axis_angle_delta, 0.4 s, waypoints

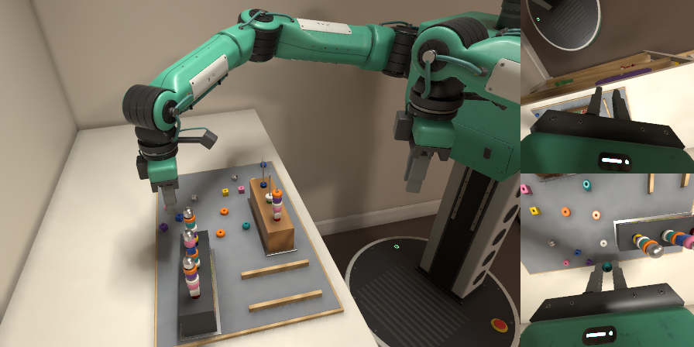R 773 -197 132, 1 0 -100, 32 95 1, 18. L 454 104 240, 1 -1 -100, 71 71 0, 20. Camera 906 372 587, -42 -70 -57, -84 54 -3

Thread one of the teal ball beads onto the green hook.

right position: -10.9 2.6 4.2; rotation: 0.24 0.97 -0.03 0.5; gripper: 1.4
left position: 0.0 0.0 0.0; rotation: 0.68 -0.73 0.08 0.1
